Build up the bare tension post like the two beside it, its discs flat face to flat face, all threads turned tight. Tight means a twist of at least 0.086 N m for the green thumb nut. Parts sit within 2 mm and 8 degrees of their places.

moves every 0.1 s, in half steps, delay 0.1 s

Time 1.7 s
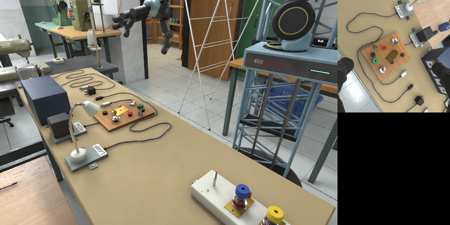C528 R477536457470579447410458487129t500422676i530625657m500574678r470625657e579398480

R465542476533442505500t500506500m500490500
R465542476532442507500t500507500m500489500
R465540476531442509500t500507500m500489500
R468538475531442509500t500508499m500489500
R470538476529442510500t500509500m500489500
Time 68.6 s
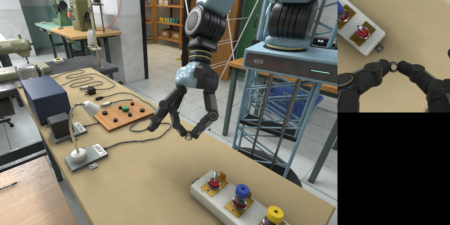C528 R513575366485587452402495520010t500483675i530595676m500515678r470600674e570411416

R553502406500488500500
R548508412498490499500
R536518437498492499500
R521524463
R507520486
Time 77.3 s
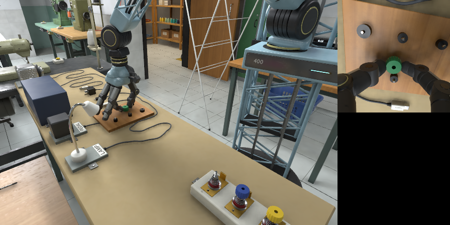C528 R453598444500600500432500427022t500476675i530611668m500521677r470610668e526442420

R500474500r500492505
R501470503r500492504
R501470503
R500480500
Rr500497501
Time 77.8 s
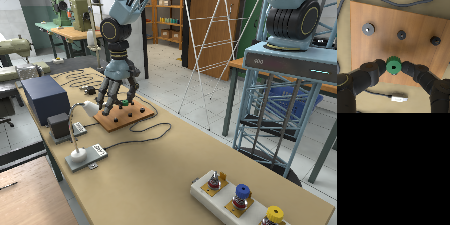C528 R453592444500600500432500427022t500476675i530605672m500521677r470598675e529438421

hold
hold
R508482488e515490487
R517466475e532478480
R533460452500498500500
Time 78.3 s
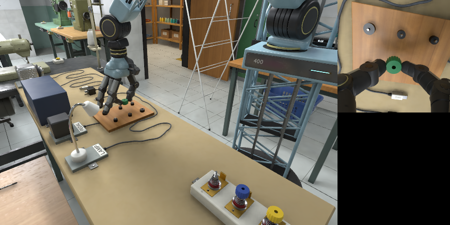C528 R454590444500600500432500427022t500476675i530605672m500521677r470595676e531437420

R548468435
R556474419500496500500
R560478411
R562484412501496498500e560476456
R562488412501496498500e558482455
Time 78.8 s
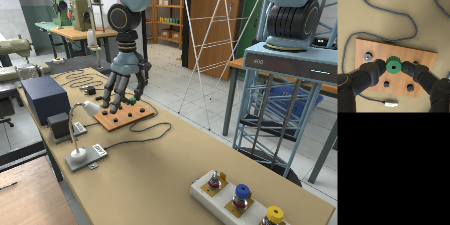C528 R466581426499600500434499425022t500476675i530605672m500521677r470595676e545428413

R561492410500496500500e558482460
R562490410500496500500
R562492410
R562492410499496497500
R562492410499496497500
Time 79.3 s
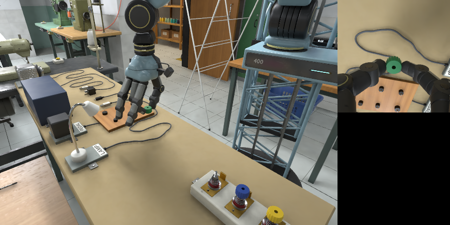C528 R481579406499600500436500423022t500476675i530605672m500521677r470595676e561424403

R562490410500496500500e559492467
R561492410500496500500e560494465
R561492410500496500500e557496470
R562492412498496499500e553496475
R562490410498496499500
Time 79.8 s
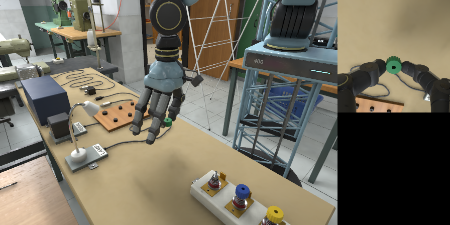C528 R500577380499600501439500421022t500476675i530605672m500521677r470595676e576422395

R562492410500496500500
R561494410500496500500
R561496410498496499500
R562498412498496499500e547510472
R559502418
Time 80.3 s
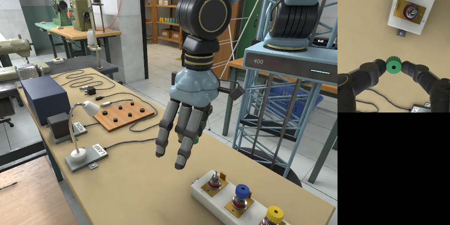C528 R515575359499600500442500419022t500476675i530605672m500521677r470595676e590421389

R554510424500498500500
R537520444
R521524466
R509518487498498499500
R500510500
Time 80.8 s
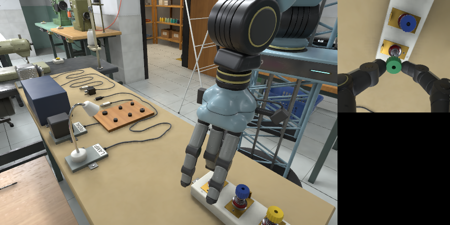C528 R529578340499600500443500418022t500476675i530605672m500521677r470595676e598426381

R496506503
R496504503
R499502502
hold
hold
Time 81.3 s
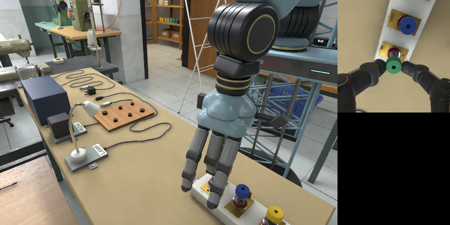C528 R528580340500600500444500417022t500476675i530605672m500521677r470595676e597427381

hold
R498502499
R496506500
R495510502
R495510502
R495508502
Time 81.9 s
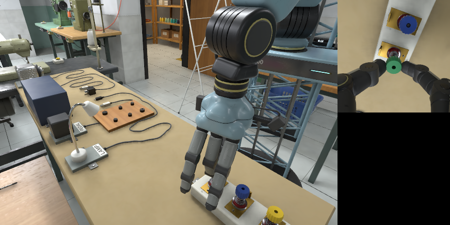C528 R528581340500600500444500417022t500476675i530605672m500521677r470595676e596427381

R497506501
R500506500
R500506500
R500508500
R500508500
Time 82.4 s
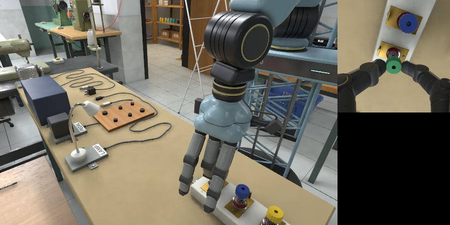C528 R527583340500600500444500417022t500476675i530605672m500521677r470595676e595428380

R500508500
R500506500
R500504500
R500502500
hold
hold
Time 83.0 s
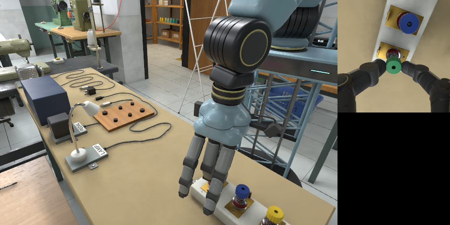C528 R527585340500600500444500417022t500476675i530605672m500521677r470595676e594429379

R500502500500542500500
R500502500500586500500e541522467
R503502499500604500500
R503502499500602500500
R500502500500602500500t500508498i500502499m500487496
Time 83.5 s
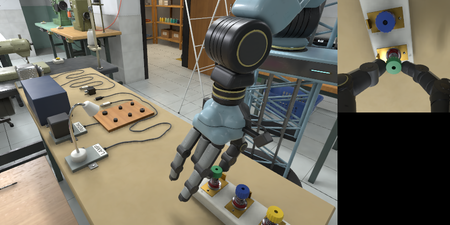C528 R527585340500600500408500461022t500476675i530605672m500521677r470595676e600432374

R501502498500600500500t500501500i500501500m500498500e544534466
R501502498500596500500t500499500m500501500
R501502498500566500500i500499501
R500502500500528500500t500499500
R500502500500506500500t500499500m500501500
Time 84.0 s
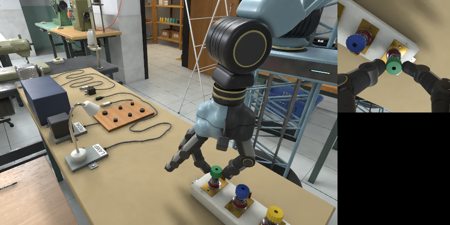C528 R528585340500600500406500534026t500475675i530605672m500523678r470595676e610439367

R500500500t500496500m500503500
Rt500491500i500509494m500509500r500513493
Ri500510493r500517491
R495498502i500509494r500517490
R491498504i500506495r500515490
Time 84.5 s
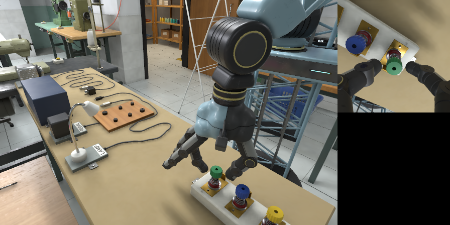C528 R528585340500600500406500534041t500467676i530613667m500531678r470608669e610439367

R488500505i500506495r500513490
R489500504i500508493
R489498504i500508493r500505496
R489498504
R488498501r500501499
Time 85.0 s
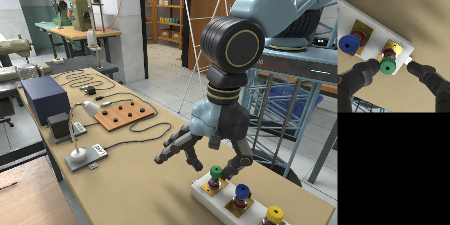C528 R525585341500600500406500534044t500465676i530622659m500532678r470624658e608440367

R488500496t500502500
R490500493
R490500493t500505500r500503497
R487500494t500506499
R487500494t500507499
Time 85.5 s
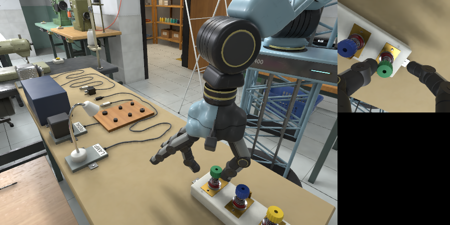C528 R523585339500600500406500534048t500461677i530624657m500532678r470622660e607441367

R487500496
R487500498t500508499
R487500500r500504496
R486500502t500509498
R485502504
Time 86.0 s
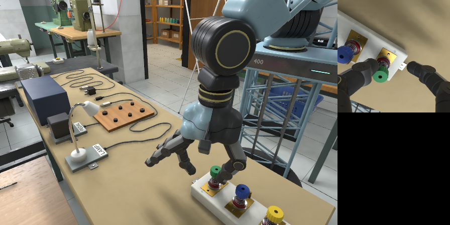C528 R520585337500600500406500535047t500463677i530624657m500532678r470622659e605442366

R484502505t500509498
R487500509e496508494
R488498510e497506496
R488500510e494504499
R489500513t500502499e490500502
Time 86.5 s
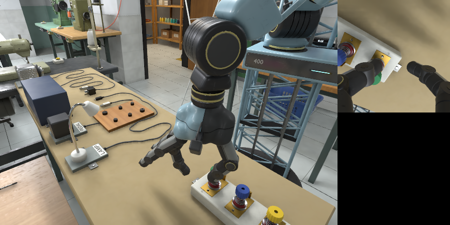C528 R517585338500600500406500535040t500470675i530624657m500532678r470622660e604444365

R492500512e492498503
R493500510t500499500
R492500512t500497501
R494500513t500496501
R497500514t500495501
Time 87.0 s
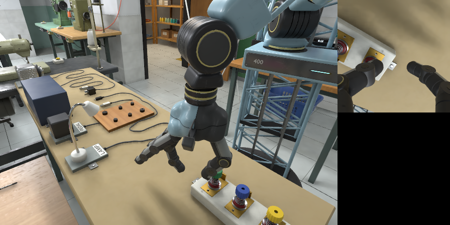C528 R514585340500600500406500535039t500470675i530624657m500532678r470622660e601444365

R497500514t500495501
R499500515t500494501
R502500514
R503502513t500494501
R505502512t500493502
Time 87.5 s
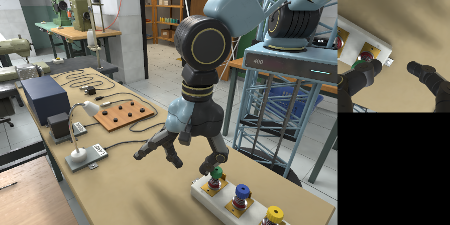C528 R513585343500600500406500535041t500469675i530624657m500532678r470622660e600442366

R508502511t500493502
R510502512t500493502
R511502510t500492501
R512502508
R513502506t500492501
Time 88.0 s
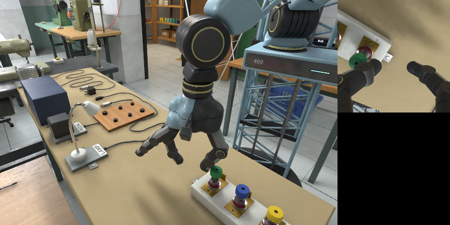C528 R514585347500600500406500535042t500467676i530624657m500532678r470622660e600441367

R515502505t500492501
R516502504t500491502
R517502502
R516502499
R517502497t500490502
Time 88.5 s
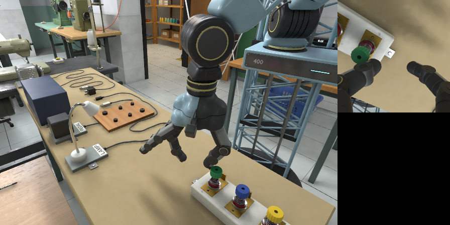C528 R516585349500600500406500535042t500467676i530624657m500532678r470622660e601439368

R516504495
R517504493
R516504490
R516502490t500491501
R515502487
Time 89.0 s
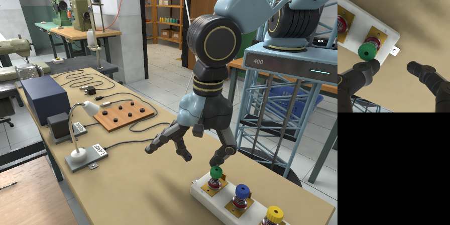C528 R520585349500600500406500534046t500464677i530624657m500532678r470622660e603438369

R512502486t500495500
R509502487t500498500
R508502488t500501500
R508502488t500503499
R506500487t500505499
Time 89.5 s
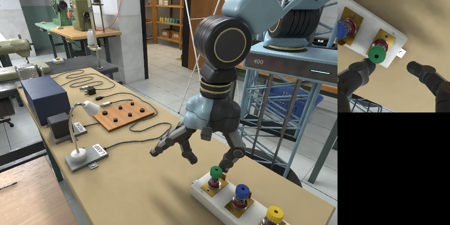C528 R523585347500600500406500534052t500458677i530624657m500532678r470622660e605438369

R504500487t500506499
R504500488t500506499e512510490
R502500487t500507499e510510489
R498500486t500507499e505508494
R496500487t500507499e500506496
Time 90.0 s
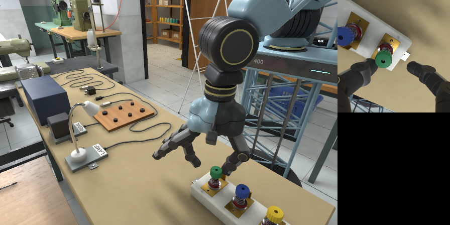C528 R524585344500600500406500534048t500461676i530624657m500532678r470622660e607439368

R495500488t500508499e500506496
R493500487t500508499e498506495
R490500488t500509499e498506495
R489498490e497506496
R488500492e496506496
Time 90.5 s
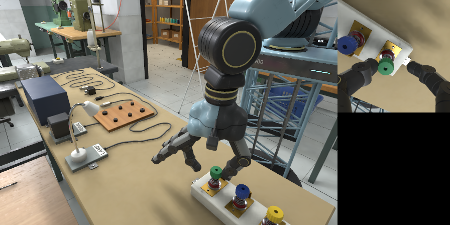C528 R524585340500600500406500534047t500463676i530624657m500532678r470622660e608441366

R486500493t500509498e494506495
R485500495t500510498e493506496
R486500497e493506496
R485500499t500510498e492506498
R484500501e490506497
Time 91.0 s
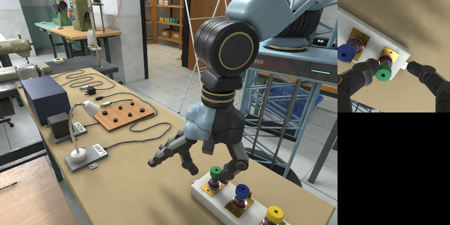C528 R522585338500600500406500535045t500464676i530624657m500532678r470622660e607442365

R483500503e490504497
R482498505e490504497
R483498507t500509498e489504499
R487500509e491502500
R488498510e490500502
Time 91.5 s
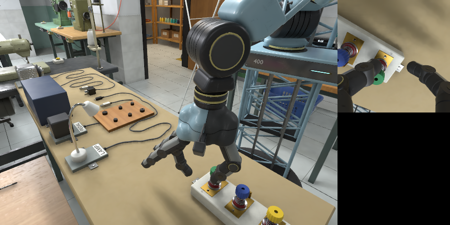C528 R519585337500600500406500535041t500468676i530624657m500532678r470622660e605444364

R487498512t500504498e490500502
R487498512t500501499e490500502
R490500511t500499500e490500502
R493500510t500497500e492498503
R493500510t500496501
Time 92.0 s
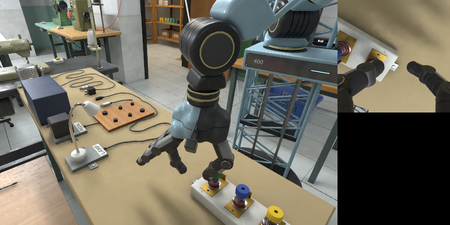C528 R515585339500600500406500535037t500472674i530624657m500532678r470622660e602444365

R494500513t500495501
R496500513t500495501
R497500514t500494501
R499502515t500494501
R500502513t500493502
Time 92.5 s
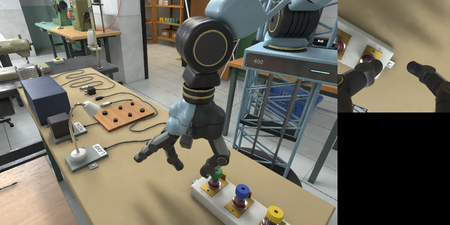C528 R513585342500600500406500535040t500469675i530624657m500532678r470622660e600443365

R503502513t500493502
R505502512t500492502
R507502513
R508502511t500492502
R511502510t500492502
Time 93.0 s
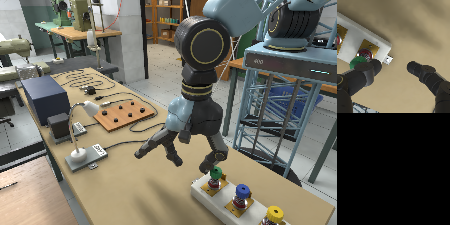C528 R513585345500600500406500535042t500467675i530624657m500532678r470622660e600442367

R513502509
R514502507t500492501
R515502505t500491501
R516502504
R517502502
